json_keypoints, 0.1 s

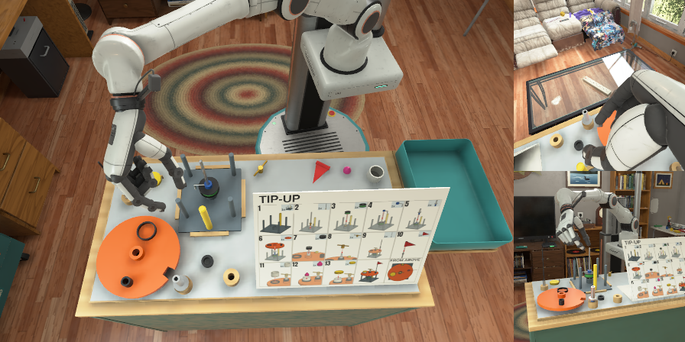R 587 -621 265, 39 45 -80, 64 -76 -12, 24, tips 21 35 176, 22 98 178, 9 62 105, -14 57 94, -30 55 85. Camera 920 -484 892, -48 9 -87, 20 98 -1
{"arm": {"points": [539.9, -675.5, 361.1, 572.7, -604.5, 267.6, 600.5, -637.7, 262.2], "thumb": [21.4, 34.9, 176.5], "index": [21.8, 97.8, 178.0], "middle": [9.0, 61.9, 105.4], "ring": [-13.9, 57.2, 93.9], "little": [-30.0, 55.2, 84.6]}}

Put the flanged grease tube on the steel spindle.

{"arm": {"points": [567.8, -681.0, 359.4, 610.0, -617.9, 263.9, 633.5, -654.4, 260.1], "thumb": [21.5, 34.7, 176.5], "index": [21.4, 97.6, 177.9], "middle": [8.9, 61.9, 105.5], "ring": [-13.9, 57.2, 93.6], "little": [-30.2, 55.7, 84.2]}}
